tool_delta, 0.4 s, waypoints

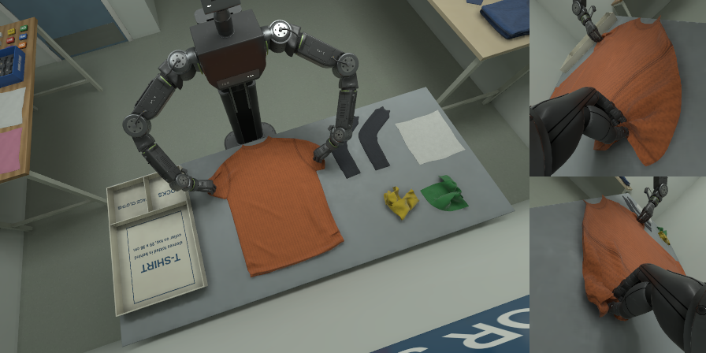R -366 1173 383, 0 100 0, 99 0 17, 2, tips 13 28 105, 18 43 106, 3 43 105, -11 44 102, -24 44 92. L 204 1173 545, 0 100 0, 90 0 44, 4, tips 12 -28 105, 18 -44 106, 3 -45 105, -10 -43 102, -24 -44 92. Base. Camera 1187, -6 93 35, 100 7 0

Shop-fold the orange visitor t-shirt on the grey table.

R500503501500500500498t503530486i498483492m501491496r500495500l500495500 L500498502500500500496t501492498i500506499m500506500r500505500l501504500 B500500500
